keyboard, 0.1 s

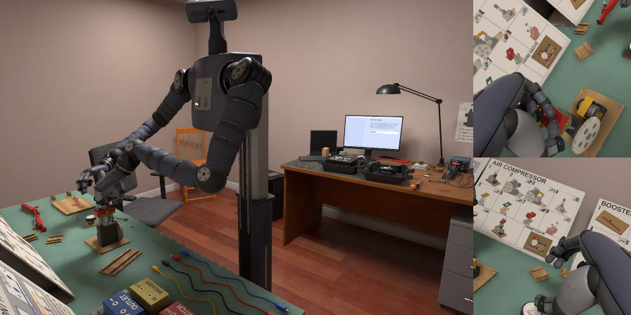R -594 400 1118, 5 81 -58, -52 -48 -71, 46, tips 15 16 124, 24 77 126, 7 77 126, -10 40 66, -21 39 60. L -448 394 950, 0 100 0, 94 0 34, 1, tips 17 -33 106, 19 -55 108, 7 -44 74, -10 -40 66, -22 -39 60. Base. Camera 1383, 0 23 97, 100 2 0

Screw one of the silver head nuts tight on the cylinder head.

L> x1 thumb 0 -3 -1 index 0 2 -1 middle 0 0 -1 ring 0 0 -1 little 1 0 -1
